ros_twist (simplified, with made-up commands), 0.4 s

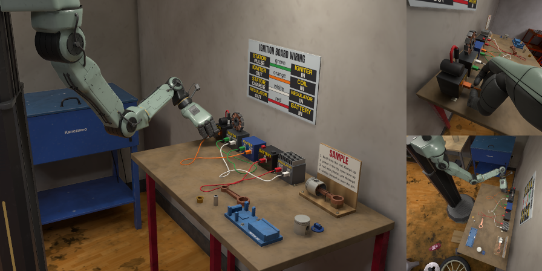R 620 353 29, 41 12 -91, 33 -95 2, 4, tips 22 40 129, 24 73 130, 8 52 89, -13 48 80. Base. Camera 216 -1505 734, 18 92 -35, 98 -19 0

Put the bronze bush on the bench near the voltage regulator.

twist: {linear: {x: -0.090, y: -0.029, z: 0.074}, angular: {x: 0.00, y: 0.00, z: 0.00}}
gripper: {position: 0.013}
thumb: {thumb_x: 0.000, thumb_y: -0.007, thumb_z: 0.001}
index: {index_x: 0.000, index_y: 0.006, index_z: 0.001}
middle: {middle_x: 0.000, middle_y: 0.000, middle_z: 0.000}
ring: {ring_x: 0.000, ring_y: 0.000, ring_z: 0.000}
cmd_vel: {linear: {x: 0.000, y: 0.000}, angular: {z: 0.000}}
